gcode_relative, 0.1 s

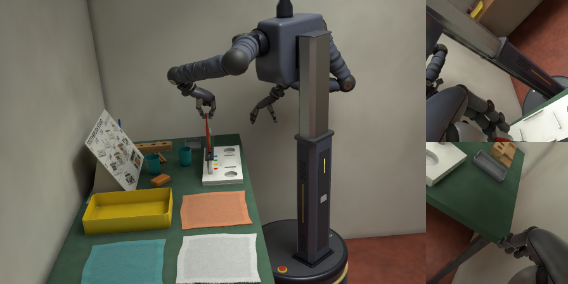R 249 -60 79, 0 0 -100, 71 70 0, 96, tips 15 -12 123, 21 106 124, 4 106 125, -13 107 122, -28 104 102. L 120 420 275, 15 -14 -98, 52 85 -4, 6, tips 15 -34 124, 24 -58 126, 6 -51 125, -10 -42 60, -22 -40 54. Base. Camera -1300 1572 906, 71 -59 -38, -66 -75 -7

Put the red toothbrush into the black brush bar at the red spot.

T2 G91 G1 X0.0 Y-0.4 Z-4.3 A0.0 B0.0 C0.0 S0.0
